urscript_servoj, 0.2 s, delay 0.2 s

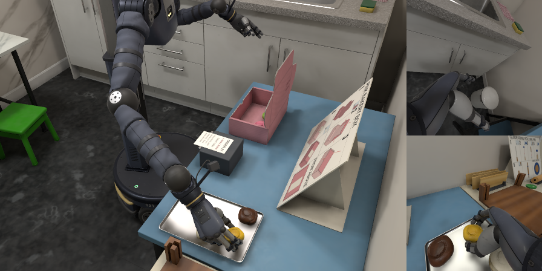R joints 0 58 11 48 77 -26 25, 466 -770 23, 57 19 -80, 38 -93 5, 42, tips 16 20 124, 23 76 125, 6 77 125, -10 40 64, -21 39 58. L joints -15 31 -3 139 3 -77 129, 454 275 133, 73 -46 -50, -26 -87 42, 96, tips 15 12 123, 24 -105 124, 6 -106 125, -10 -40 66, -22 -39 60. Torso joints 680. Base. Camera 515 -1378 890, -15 75 -64, 98 17 -3
servoj([0.0056, 1.0050, 0.1968, 0.8425, 1.3471, -0.4561, 0.4441]) # right
rq_move(144) # right
set_thumb([0.016, 0.020, 0.124]) # right
set_index([0.023, 0.076, 0.125]) # right
set_middle([0.006, 0.077, 0.125]) # right
set_ring([-0.010, 0.040, 0.064]) # right
set_little([-0.021, 0.039, 0.058]) # right
servoj([-0.2574, 0.5465, -0.0519, 2.4254, 0.0521, -1.3354, 2.2491]) # left
rq_move(0) # left
set_thumb([0.015, 0.012, 0.123]) # left
set_index([0.024, -0.105, 0.124]) # left
set_middle([0.006, -0.106, 0.125]) # left
set_ring([-0.010, -0.040, 0.066]) # left
set_little([-0.022, -0.039, 0.060]) # left
set_torso([0.680])
set_base([0.000, 0.000, 0.0000])

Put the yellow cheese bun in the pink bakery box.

servoj([-0.0333, 1.0303, 0.2105, 0.8899, 1.3202, -0.4673, 0.5127]) # right
rq_move(172) # right
set_thumb([0.016, 0.026, 0.124]) # right
set_index([0.024, 0.071, 0.125]) # right
set_middle([0.006, 0.071, 0.124]) # right
set_ring([-0.010, 0.040, 0.060]) # right
set_little([-0.021, 0.039, 0.054]) # right
set_index([0.024, -0.106, 0.124]) # left
set_middle([0.005, -0.106, 0.125]) # left
set_little([-0.021, -0.039, 0.061]) # left
